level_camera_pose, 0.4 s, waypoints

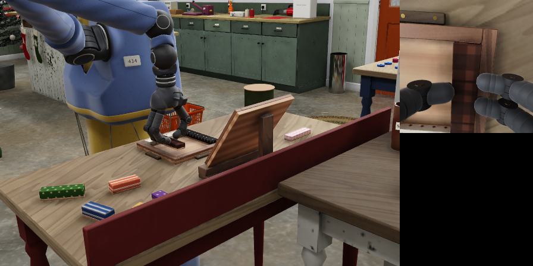R -113 471 1350, 0 100 1, -76 1 -65, 23, tips 0 -25 159, 15 21 160, -15 20 160. Base. Camera 524, -1 32 95, 100 4 0
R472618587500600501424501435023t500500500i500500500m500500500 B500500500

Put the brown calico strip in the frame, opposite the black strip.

R471620588501600501424501435008t500510494i500493497m500493497
